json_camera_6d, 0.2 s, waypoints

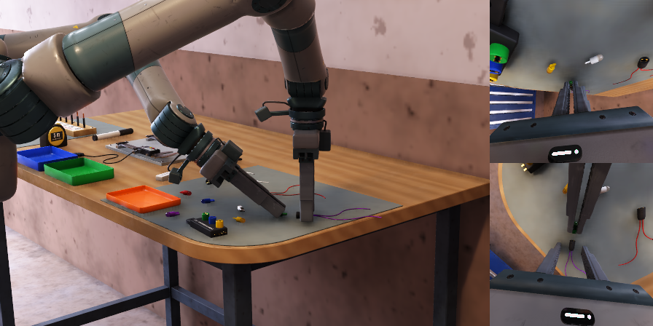R 122 92 1592, 2 97 24, 11 -24 96, 52. L 63 89 1598, 78 63 7, 11 -24 96, 9. Camera 1333, -3 -97 -24
{"right": {"position": [0.122, 0.092, 1.592], "rotation": [-0.993, -0.006, 0.116, 0.114, -0.244, 0.963], "gripper": 0.052}, "left": {"position": [0.063, 0.089, 1.598], "rotation": [-0.620, 0.741, 0.257, 0.111, -0.242, 0.964], "gripper": 0.009}}

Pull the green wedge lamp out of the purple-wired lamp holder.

{"right": {"position": [0.118, 0.068, 1.582], "rotation": [-0.999, 0.035, 0.031, 0.021, -0.270, 0.963], "gripper": 0.052}, "left": {"position": [0.046, 0.074, 1.596], "rotation": [-0.631, 0.764, 0.132, 0.025, -0.150, 0.988], "gripper": 0.000}}
